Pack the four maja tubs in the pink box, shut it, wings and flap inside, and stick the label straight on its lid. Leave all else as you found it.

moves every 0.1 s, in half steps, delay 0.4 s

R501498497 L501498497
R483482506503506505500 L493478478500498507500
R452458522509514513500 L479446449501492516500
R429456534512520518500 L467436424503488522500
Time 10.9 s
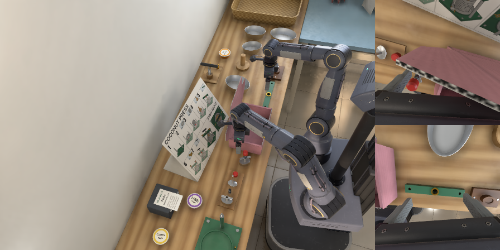C555 R574839551500600500516500599110e634759505 L528842459500600500516500599110e574765398

R415472541513524520500 L455448405502488525500
R410488542513524520500 L449472400500488526500
R409492543513522520500 L446486399500488526500
R408492546513522520500 L445494397500488526500
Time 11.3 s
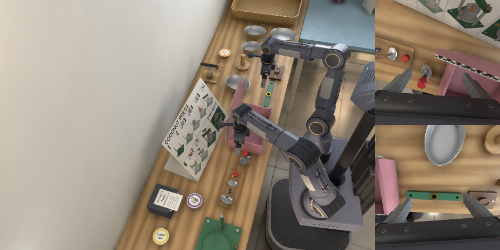C555 R562832557491599506527496596110e632759507 L523832447488599501510501599110e579761390

R410492544513522520500 L445498397499490524500
R433494532510516515500 L441500395500488526500
R470496512 L441498398502488525500
R497498502502502503500 L442498399502488525500
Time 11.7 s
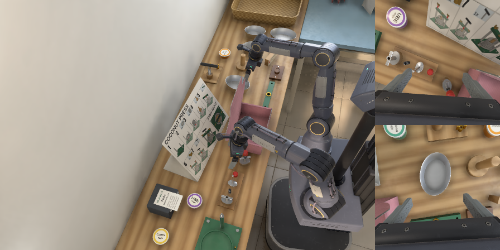C555 R542831566479596518544493589110e621762513 L511830425469595499502502600110e586758377

L441500398500488526500
L455500424500492519500
R502498499 L481498467
hold
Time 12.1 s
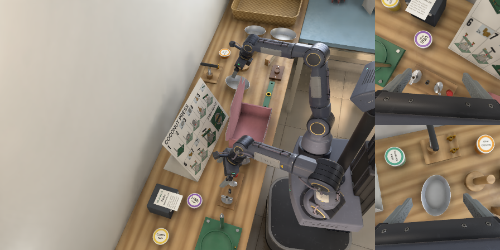C555 R536831569476595522549493587110e616763515 L499830406454589497494500600110e590757367

L503498501498500501500
hold
L502500499
hold
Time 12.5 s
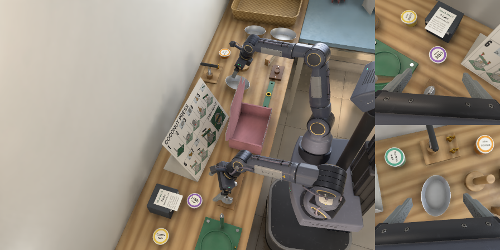C555 R536831569475594522549493587110e616763515 L493830397447585495490500600110e591757365

hold
R503496498
hold
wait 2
B501498494
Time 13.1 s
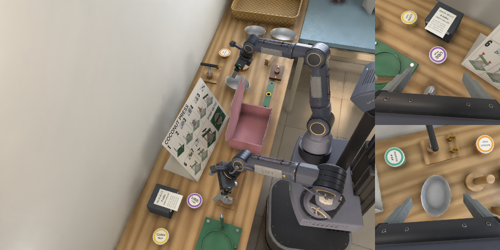C555 R536831569475594522549493587110e616763515 L493830397447585495490500600110e591757365

B505491479
B509484461
B511479449
B511478447
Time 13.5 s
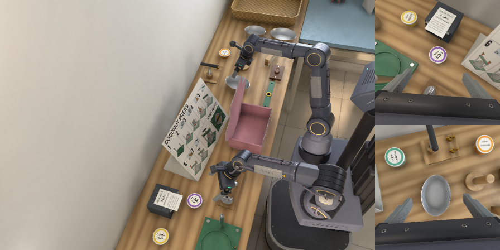C555 R537830570476594522550493586110e617763515 L493830397447585495491500600110e590757365

B510482457
B506489472
hold
hold
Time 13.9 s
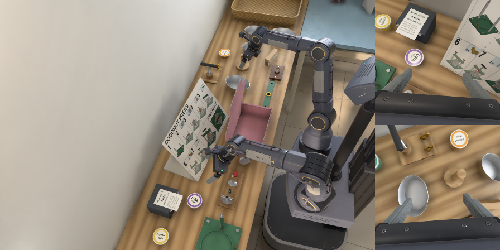C555 R554831591479594525561493579110e626763525 L488830426447585502504500600110e580757381

hold
hold
hold
hold
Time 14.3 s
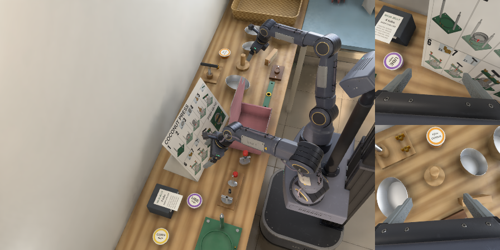C555 R562830597480594526565493576110e630763529 L487830435447585505509500600110e577757386

hold
E507500
E529500
E558500
E581500
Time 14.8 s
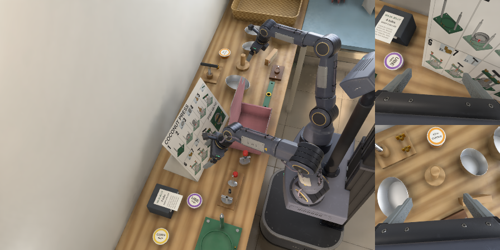C555 R562831597480594526565493576110e630763529 L487830436447585505509500600110e577757386

E583500
E562500
hold
hold
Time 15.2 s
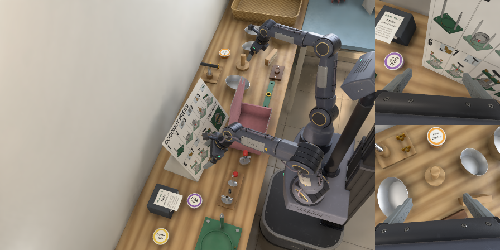C555 R562831597480594526565493576110e630763529 L487830436447585505509500600110e577757386

hold
hold
hold
hold
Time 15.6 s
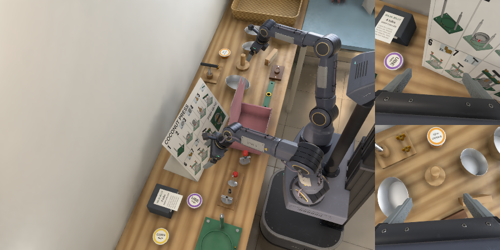C555 R561831597480594526565493576110e630763529 L487830436447585505509500600110e577757386

hold
R501492497 L501494497
R501480497e498482501 L501480497e498482501
R502464499e498464501 L502464499e499464503
R502452499e498456501 L502452499e499456503
R501448497e500458500 L502448499e500458500
R501448497e500458500 L501448497e499458498
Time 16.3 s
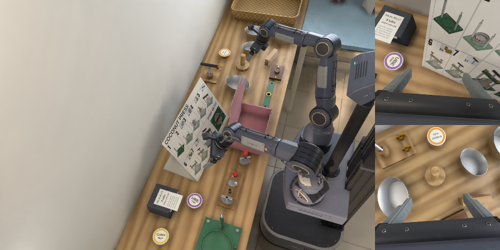C555 R561830597480594526565493576110e630762529 L487829436447585505509500600110e577756386

R502456499e498460501 L501458497e500460500
R502458499e498460501 L501460497e499460503
R502456499e498460501 L502458499e499458503
R501456497e501458502 L502456499e498458501
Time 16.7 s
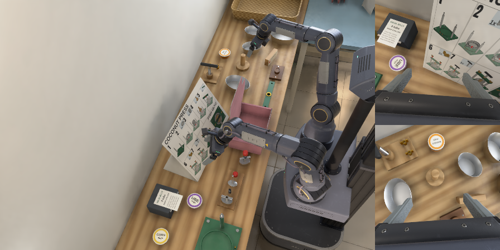C555 R562818597480594526565493576110e630752528 L487818436447585505509500600110e577747386

R501462497e499460503 L501462497e498458501
R502472499e497460503 L501474497e497460503
hold
R501498497 L501498497
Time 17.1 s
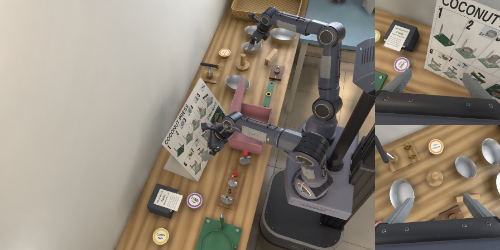C555 R562810597480594526565493576110e630744528 L487810436447585505509500600110e577738386

hold
hold
hold
B500498500
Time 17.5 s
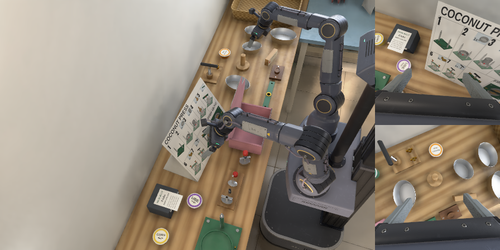C555 R562806597480594526565493576110e630739529 L487806436447585505509500600110e577733386

B501490500
B502478500
B503472501
B503478501
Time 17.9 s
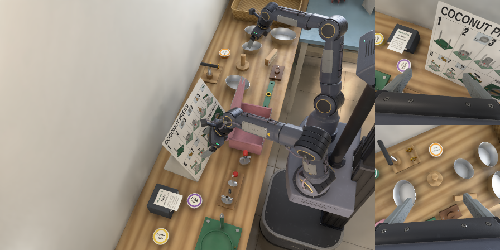C555 R561806597480594526565493576110e630739529 L487806436447585505509500600110e577733386

hold
hold
hold
hold
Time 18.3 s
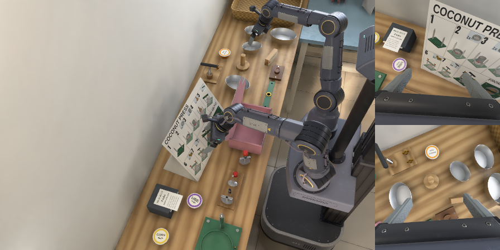C555 R564806606480594526565493576110e632739538 L489805445447585505509500600110e579733396

hold
hold
hold
R471522519501494504480 L478512459500500500480
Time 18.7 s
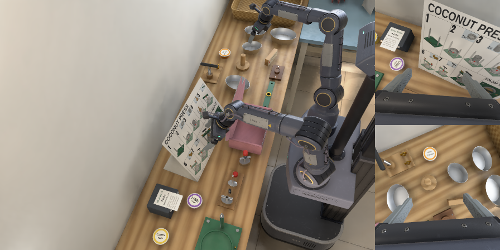C555 R563806606480594526564493576110e632739538 L489805445447585505509500600110e579733396

R441546543504486509500 L454524423
R426558553502484510500 L442532407
R429554554502484512500 L444530408
R430554554504484511500 L448528406
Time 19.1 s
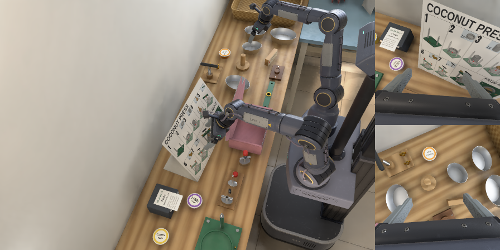C555 R562808608478594526563493577110e630740540 L488806442447585505509500600110e579733395

R430554554504484511500 L445528405
R430552552505484513500 L445530410
R429556554505484513500 L443530406
R430556552504484511500 L445528410
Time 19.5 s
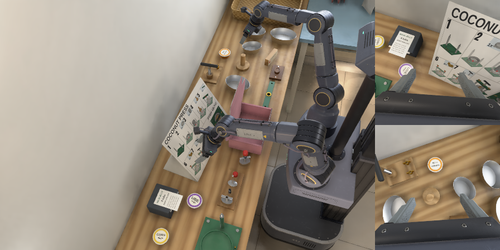C555 R548819619470592524555496583090e618750552 L477812425447585505509500600090e574735393

R435560548502484512500 L447528411
R446574539502484512500 L444530408
R465578526504486511500 L445530410
R483550511503490507500 L445530410
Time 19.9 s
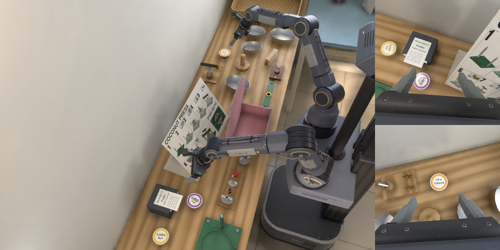C555 R532831630460589522545498589090e608765563 L465819406447585505509500600090e566739390

R496516501501496504500 L446530411
L446532411
L446534411501500502500
L446540411
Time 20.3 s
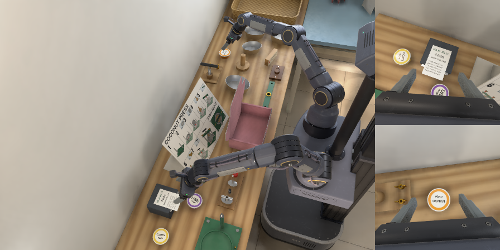C555 R522848637451585518534500594090e603781570 L451827384448585505509500600090e554747384

L448546417
L458562433
L468574448
L483552472
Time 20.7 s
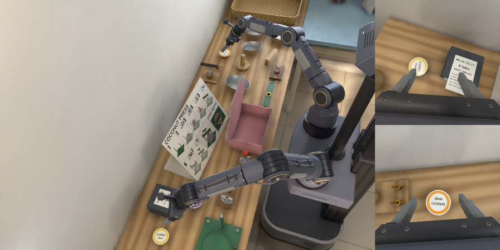C555 R522848637450585518534500594090e603781570 L440833367447585505509500600090e543761377

L497514493
L503496501
L503498501
R502498499
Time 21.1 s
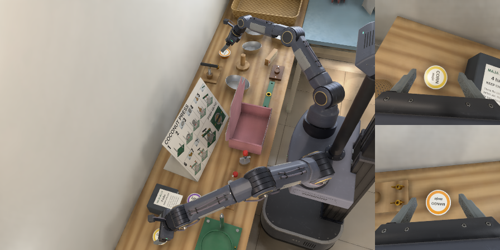C555 R522848637450585518534500594090e603781570 L431847354448585505509500600090e535775372

hold
hold
L503496501
hold
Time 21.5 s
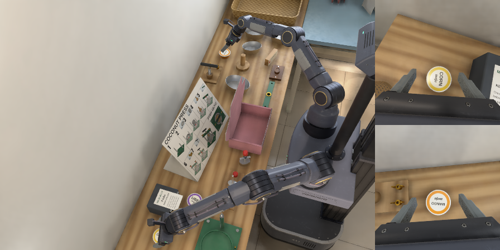C555 R522848637450585518534500594090e603781570 L431848354447585505509500600090e535775372

hold
hold
R499528498 L502528506
R497556499 L504556509
R497558499 L503558507
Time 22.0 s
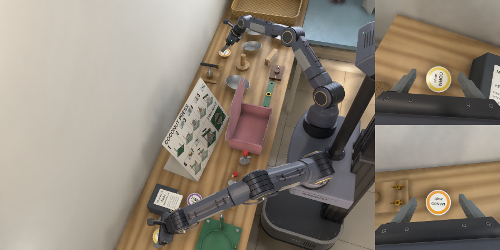C555 R522848637450585518534500594090e603781570 L431848354447585505509500600090e535775372

R500542500 L503542501
R502534499 L504534499
R502532499 L504532499
R499518498 L503520501
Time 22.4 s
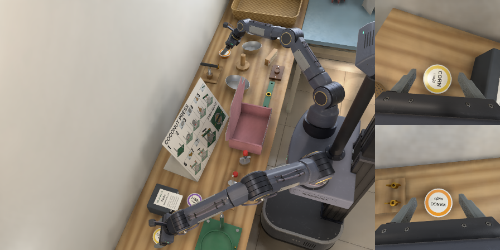C555 R521857637451585518534500594090e602785571 L431856355447585505509500600090e533778372

R502506499
hold
hold
hold
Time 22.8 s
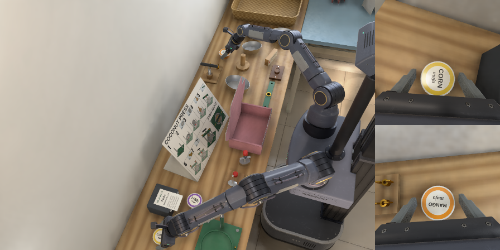C555 R521863637450585518534500594090e601788572 L432863355447585505509500600090e532781371

hold
L501496497
hold
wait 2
R502498499500500500473 L502498499500500500473
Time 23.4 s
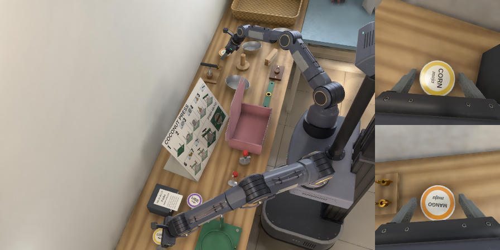C555 R521863637450585518534500594090e601788572 L432863355447585505509500600090e532781371

hold
hold
hold
hold
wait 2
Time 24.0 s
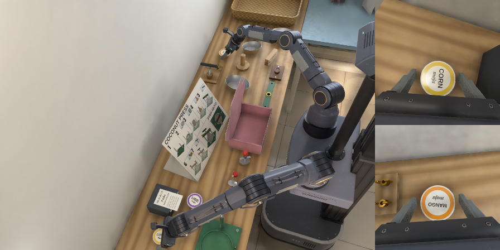C555 R521863637450585518534500594072e601788572 L432863355447585505509500600086e532781371

hold
R502498499500500500490
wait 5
R501484497 L503482503
R502456495 L508452505
R507428485 L519424516500502500500
R512412470 L532408529
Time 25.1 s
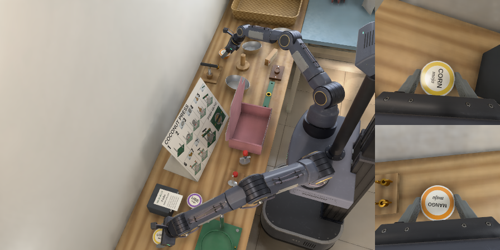C555 R521863637451585518534500594070e601789572 L432863355447585505509500600071e532781371

R517412455 L544410543500504500500
R521418443 L554414554500506500500
R525428431 L562426562502506499500
R528438421 L568436567502504499500
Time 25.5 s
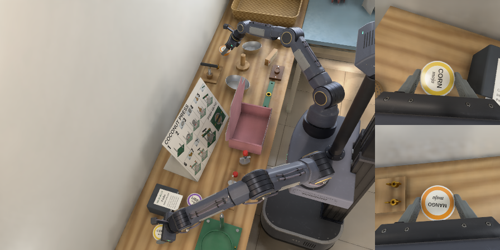C555 R522850634450585518534500594070e604778569 L435850359447585505510500600071e537770373

R528448415 L571446570500504500500
R530458408 L577452574500506500500
R533474405500500500500 L579464575499506498500
R533488405 L579474573501504497500
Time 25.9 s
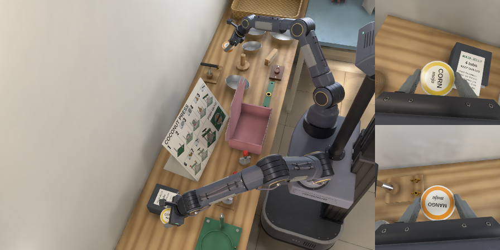C555 R527835620450585518535500594070e613760561 L447834371447585507513500599071e550753377

R533496400 L582478576502504499500
R535498399 L586482577500506500500
R533500400 L586488577499506498500
R534502402 L584492577499506498500
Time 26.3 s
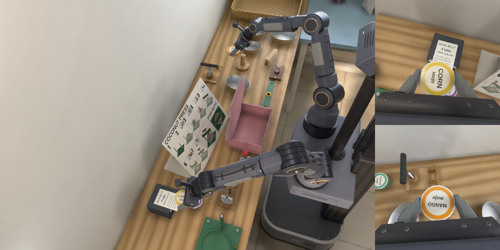C555 R533829600450585519535500594070e622747549 L464825387447585509517500599071e565741382

R535504399 L584496577
R536504401 L586500577500504500500
R529502423 L586502577502506499500
R516500462 L584502577502506499500
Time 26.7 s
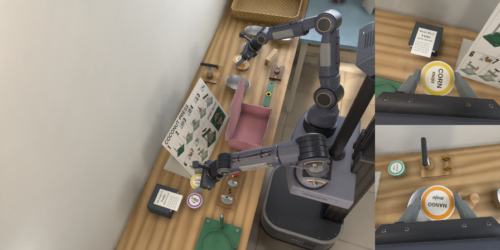C555 R540829579450585519535499594070e630739539 L481823404448585511521500598071e579736383

R504500492 L579504579
L578506584500504500500
L574508583500506500500
L573510588502506499500
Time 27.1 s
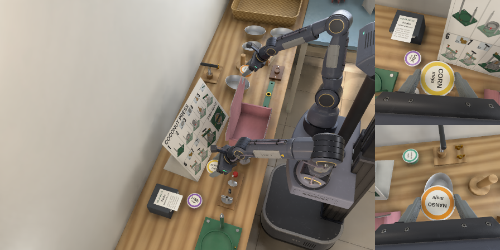C555 R546830564450585519535499594070e637736532 L502823423448585513525500597071e589734380

L568514590501504497500
L562516592499504498500
L558518598500506500500
L550522599
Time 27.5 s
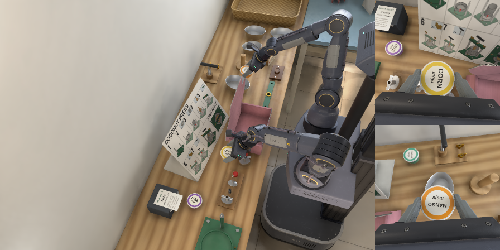C555 R546830564451585519535500594070e636736533 L517825441449585515528500596071e589734380

L543526599502504499500
L537530599502506499500
L529538596
L518550589502504499500
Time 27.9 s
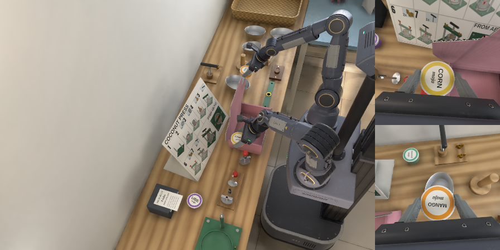C555 R546830564451585519535500594070e636736533 L527829460449585516531501595071e580733392

L509546565
L503524531
hold
hold
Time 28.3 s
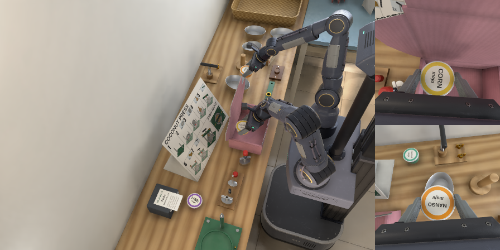C555 R546830564451585519535500594070e636736532 L533840483451585518534500594071e572735414

hold
hold
hold
L500500496
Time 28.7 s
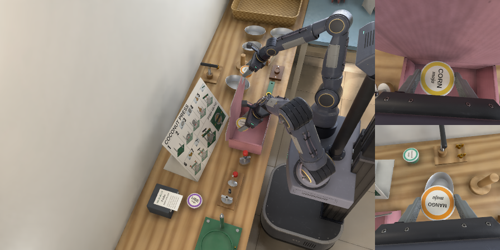C555 R546830564450585519535500594070e636736532 L533841485450585518534499594071e571736419

hold
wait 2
L498534501
L494570502499500503500
L494580502
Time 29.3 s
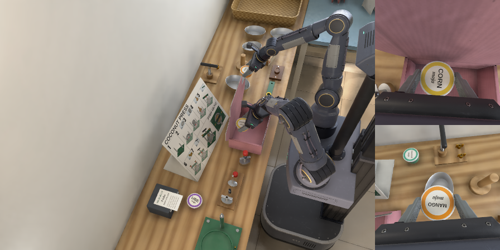C555 R546830564450585519535500594070e636736532 L533842485450585518534500594071e570736419

L496570501500500500500
L497552499
L499534498
L501514497
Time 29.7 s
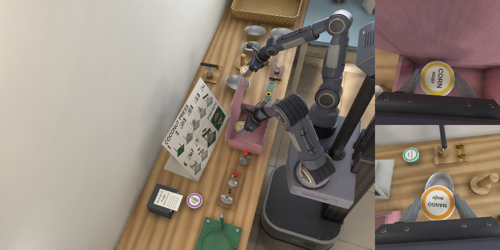C555 R546830564451585519535500594070e636736532 L532853485450585518534501594071e568740429

hold
L501498497
hold
L501498497500500500510
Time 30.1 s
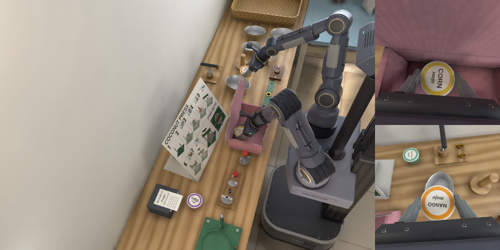C555 R546830564450585519535500594070e636736532 L531862485450585518534500594071e565744436

L501498497500500500509
hold
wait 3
R505496490 L501496497
R518494457 L501478497
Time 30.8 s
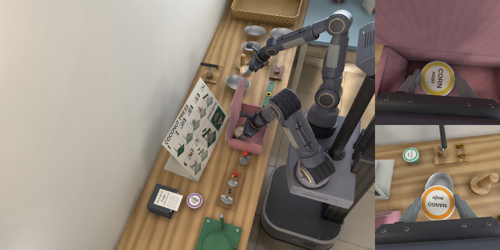C555 R546830564450585519535500594070e636736532 L531862485450585518534500594080e565744436

R529490419 L505454496
R533488400 L508426486
R531492394 L508406476
R519496397 L497408452499500496500
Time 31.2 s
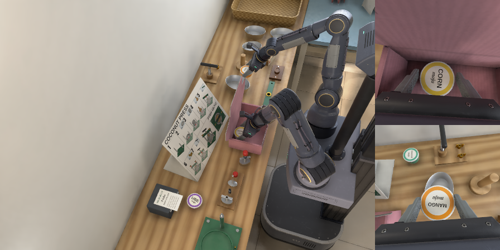C555 R547830561451585518535500594070e639735531 L531860485450585518534500594080e566743435

R504500396 L484424429497500493500
R488510393 L468446409496500491500
R476518400498500501500 L459466402496500491500
R468526403 L450472401496500491500
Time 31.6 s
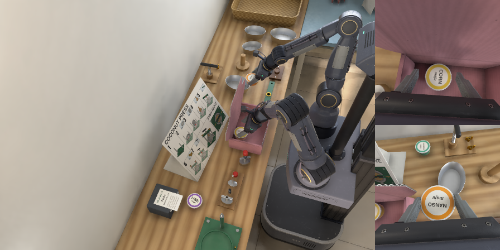C555 R553828542450585519535499594070e647734527 L533845482450585518534500594080e571736417

R466532408 L447476404496500491500
R462546420 L445478403495500491500
R460556440e388516493 L443480404495500491500
R473538467498498501500 L441482405497500493500
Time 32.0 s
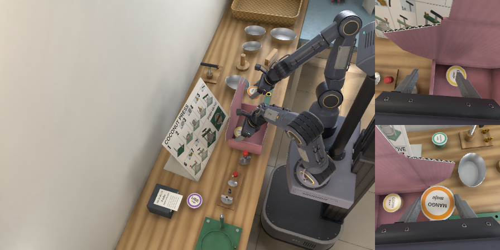C555 R549832519450585519535499594070e636734528 L524833460457589516534500594080e576734395

R492514490 L441484405497500493500
L442488408495502493500
L437494411495502491500
L431504413495500491500
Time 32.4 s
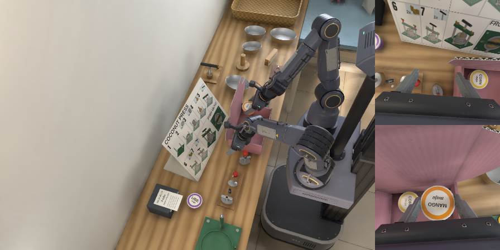C555 R541841506450585519534499594070e616737527 L513830442463592514534500594080e581735385

L430510415495500491500
L429518420497500493500
L424526424497500493500
L427538429495500493500
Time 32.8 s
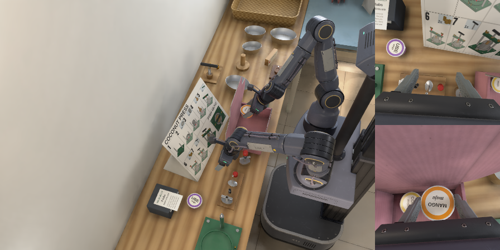C555 R541842505450585518534500594070e616737527 L497828420469594511534500594080e577736383

L429548437495500493500
L439564446495500493500
L455574459497500493500
L476550477
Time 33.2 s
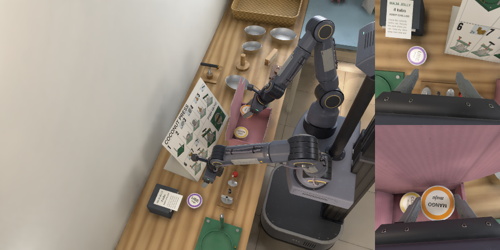C555 R541842505450585518534500594070e616736527 L483833405475596510535500594080e564742384

hold
L503498501
hold
hold
